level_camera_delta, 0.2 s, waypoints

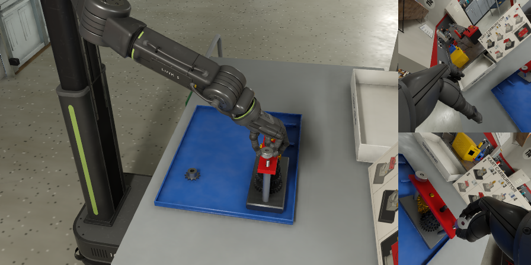R 127 620 796, -1 100 0, 100 1 9, 21, tips 12 22 104, 19 56 105, 5 55 105, -8 34 47, -18 34 43. L 123 311 1202, 0 100 0, -98 0 22, 81, tips 13 10 103, 18 -89 104, 3 -90 105, -11 -90 102, -24 -88 86. Base. Camera 797, -2 58 82, 100 4 0

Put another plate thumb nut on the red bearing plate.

R502505499500496500485t501513497i499493498m500494498r500500500l500500500 L500500500500500500500 B500500500
